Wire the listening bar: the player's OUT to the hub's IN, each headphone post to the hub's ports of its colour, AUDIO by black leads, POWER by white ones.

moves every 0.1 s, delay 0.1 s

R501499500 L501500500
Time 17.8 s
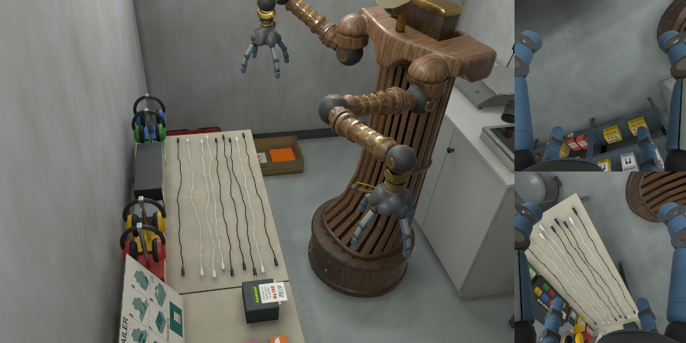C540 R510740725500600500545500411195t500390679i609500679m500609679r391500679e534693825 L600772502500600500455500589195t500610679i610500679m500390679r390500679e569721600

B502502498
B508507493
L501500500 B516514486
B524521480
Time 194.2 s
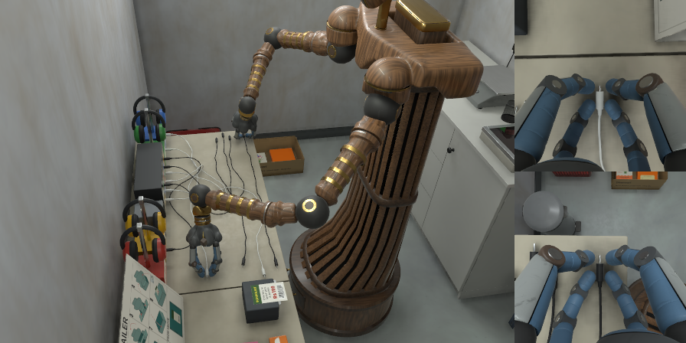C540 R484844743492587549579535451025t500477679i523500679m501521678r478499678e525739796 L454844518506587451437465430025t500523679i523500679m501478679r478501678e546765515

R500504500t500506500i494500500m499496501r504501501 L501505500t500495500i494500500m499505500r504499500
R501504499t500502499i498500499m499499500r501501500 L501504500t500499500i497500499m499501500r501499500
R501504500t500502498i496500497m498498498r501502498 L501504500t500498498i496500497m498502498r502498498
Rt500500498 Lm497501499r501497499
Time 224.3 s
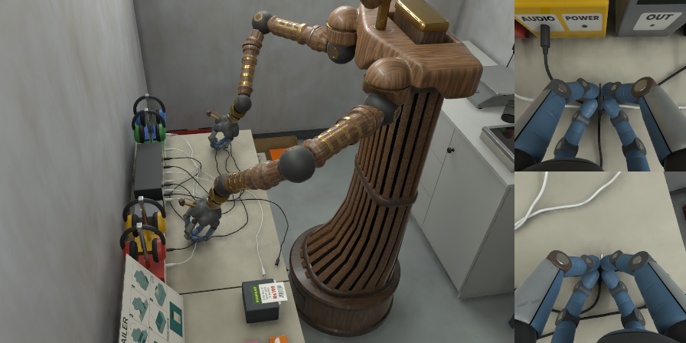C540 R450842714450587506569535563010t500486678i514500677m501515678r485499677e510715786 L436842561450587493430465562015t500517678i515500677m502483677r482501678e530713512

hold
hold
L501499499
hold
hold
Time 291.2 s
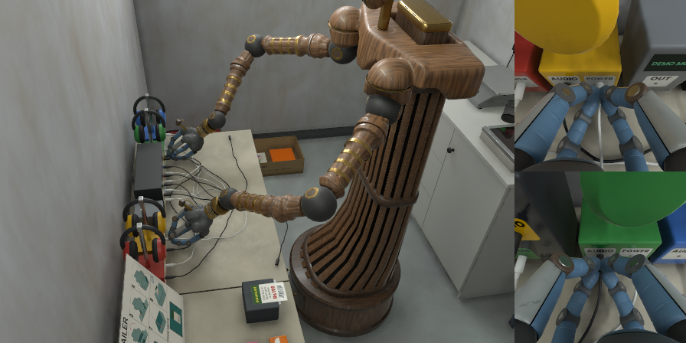C540 R400837686421560488531557576007t500489677i510501677m500515678r485499678e500737769 L419837554421560489448443564006t500510678i510499677m500484679r487501678e547746504

R498500501t500489501i512499502m500507500r492501501 L499501499t500512501i512501501m500493499r491499500
R499500501t500487501i514499502m500510501r490501501 L501500499t500514501i513501502m499490500r488498501
R501500501t500491501m500510501r489501502 Lm499490501r487498502
Rr492501501 L503498500
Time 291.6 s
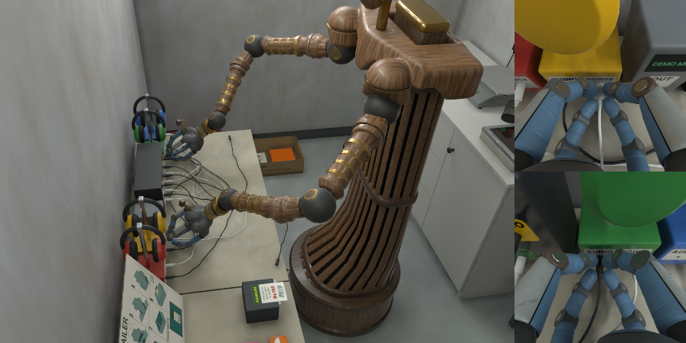C540 R399837687420559488531557576021t500479678i519500678m500520678r480499678e500738770 L419837553420559488448443564021t500521678i519500678m500480678r481501678e547747503

R505493501m500502500r497500500 L505493501m500498500r498500500
R505489501m500501500r501500500 L505489501i501500500
R505484501r502500500 L505484501m500501500r501500500
R507479501m500499500 L507479501r501500500
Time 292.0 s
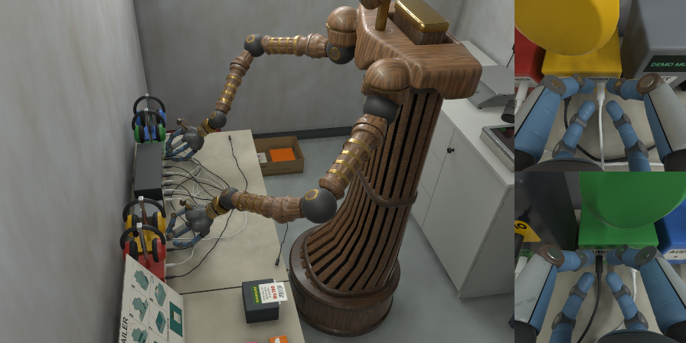C540 R400835687420559488531557576031t500475679i525500679m500526679r473500679e501737771 L420835554420559488449443564031t500525679i524500679m500475678r474500679e548746502

R514473503 L514473502
R522470504500501499500e506481514 L523470504500499500500
R531474506500506498500e505487510 L532474506501492499500
R538482508499512497500e503495505 L538482509503485498500
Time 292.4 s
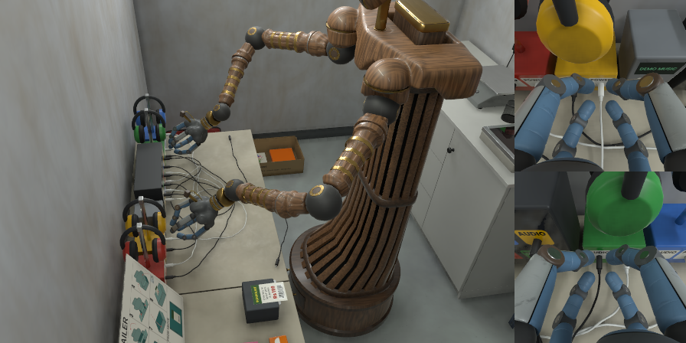C540 R406824688420559489531557576030t500475679i525500679m500525679r475500679e503729776 L426824554420559488448443564030t500525679i525500679m500475679r475500679e552738498

R540489508498515496500 L541489509503482497500
R540493509499516496500 L541493509503482497500
R540495509499516496500 L541494510503482497500
R541495509499517496500 L542495510503481496500
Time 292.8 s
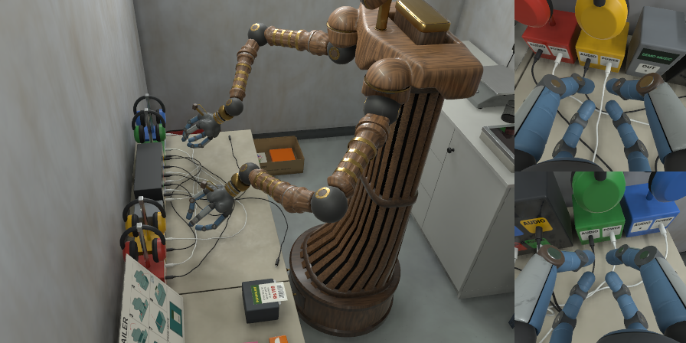C540 R421818691422562501546557568030t500475679i525500679m500525679r475500679e505728779 L441818557426562475435443550030t500525679i525500679m500475679r475500679e554740497

R542495510499517496500 L543495510502481496500
R542496510499516496500 L543496510502481496500e494525512
R541497510499516496500 L542497509502481497500e495526512
R541497510499516496500 L542498509503481497500e494525514
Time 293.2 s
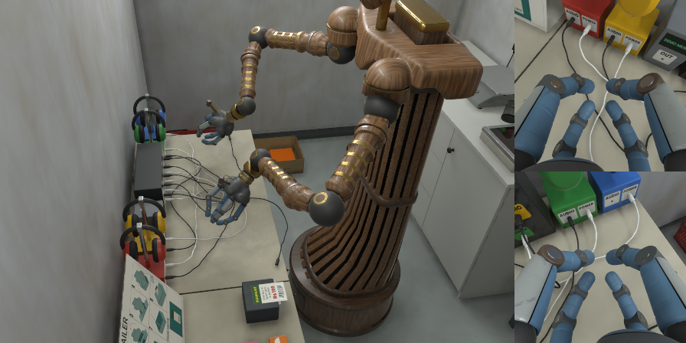C540 R441816696429568519566555551030t500475679i525500679m500525679r475500679e506732780 L462816560440568458420445524030t500525679i525500679m500475679r475500679e554748500

R542498509499516495500 L543498509503481496500e495526515
R541498510499517495500 L543498509502481496500e491518514
R541499510499516496500e497512492 L541499510502482496500e476490511
R540499510500516496500e489493488 L540499510502482496500e461459508
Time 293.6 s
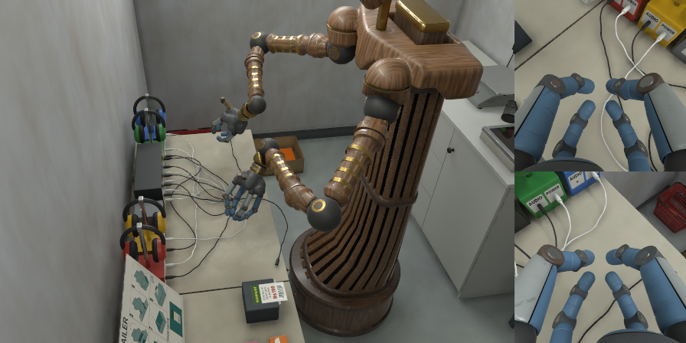C540 R457815700438572530578552536030t500475679i525500679m500525679r475500679e507739779 L479815563454572448415447502030t500525679i525500679m500475679r475500679e553757505

R540499510500516495500e483478484 L541498508502482496500e459447510
R540498509499516495500e482472483 L542497508503481496500e466454512
R542498510499516495500e483471483 L543498508504481496500e476468511
R541498510499516495500e485472484 L541498508503482495500e482477509
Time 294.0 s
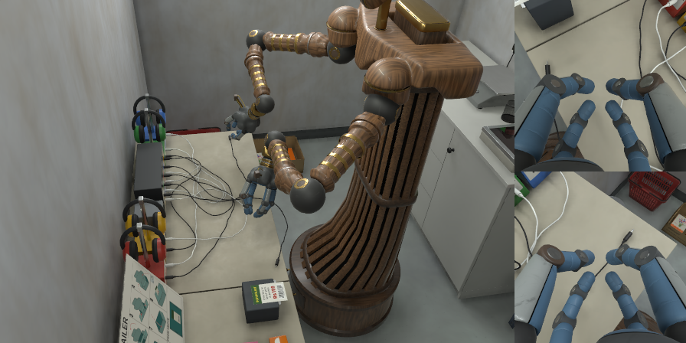C540 R476814705452576543587548513030t500475679i525500679m500525679r475500679e502732774 L499815566473576441416452475030t500525679i525500679m500475679r475500679e538739508

R527498506500511497500e491482489 L527499505502488496500e488486507
Re496493494 L511499502501494498500e494493504
Le499500501
hold
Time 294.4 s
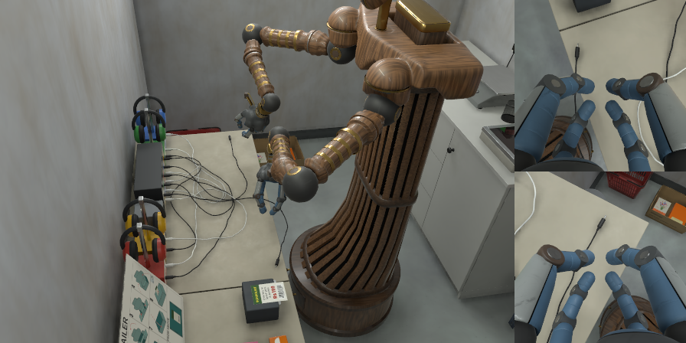C540 R488814708461578549590544500030t500475679i525500679m500525679r475500679e498724770 L512814568487579440420456460030t500525679i525500679m500475679r475500679e533732511

hold
hold
R502499501
R503499501 L503500500
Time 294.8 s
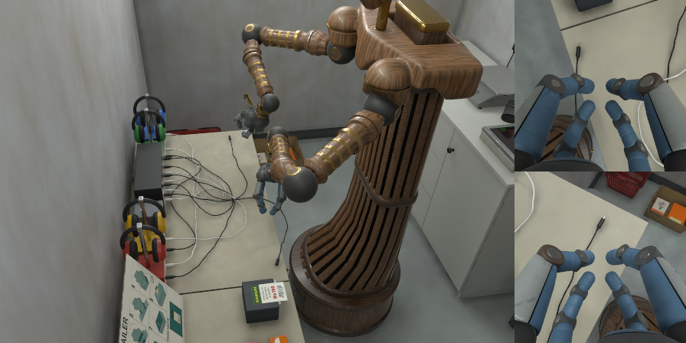C540 R488814708462578549590544499030t500475679i525500679m500525679r475500679e498724770 L511814568488579440420456459030t500525679i525500679m500475679r475500679e533732511

hold
hold
R491508512498506499500e502486506 L505507484501501500500e510485488
R481516524496513498500e508483515 L508515467503502499500e526479475
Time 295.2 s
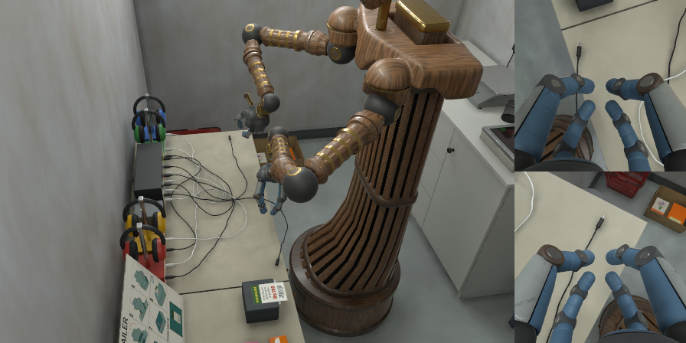C540 R488815709463579549590544498030t500475679i525500679m500525679r475500679e498724770 L512815568488579440420456459030t500525679i525500679m500475679r475500679e533733511

R477518528496515498500e514494523 L509517460504502499500
R478518528496515498500e516505523 L509518461505502499500
R478520529496514499500 L509518462505502499500
R478521528496514499500 L508519462504502499500
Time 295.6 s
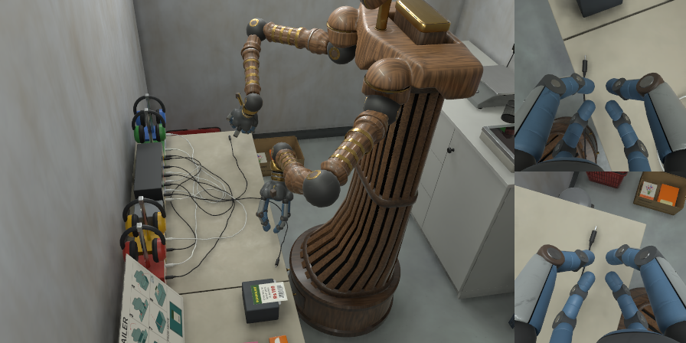C540 R478823721477583552588540475030t500475679i525500679m500525679r475500679e503721778 L515823551488583445418460459030t500525679i525500679m500475679r475500679e547725499

R479521527496514499500 L508520463504503500500
R480523526496514499500 L508523465504503500500
R483527523496511499500e512522510 L507527469503502500500
R486529519497508499500e511526507 L506530475502501500500
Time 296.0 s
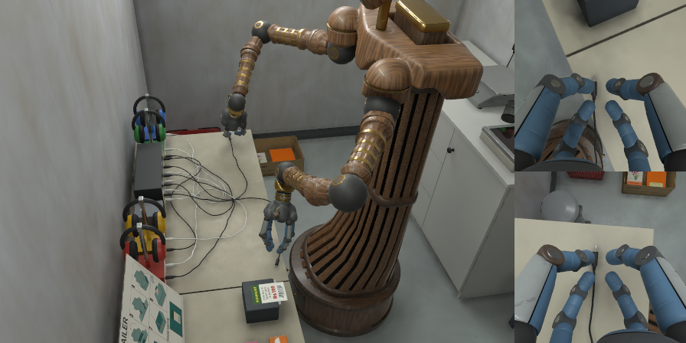C540 R470834733490586550582536455030t500475679i525500679m500525679r475500679e510727785 L518833535487586450416464460030t500525679i525500679m500475679r475500679e564721489

R492525511e506523501 L504525486
R498518504500501501500e501515497 L502517496501500500500
R501509500e499507497 L501509501
Re498500498
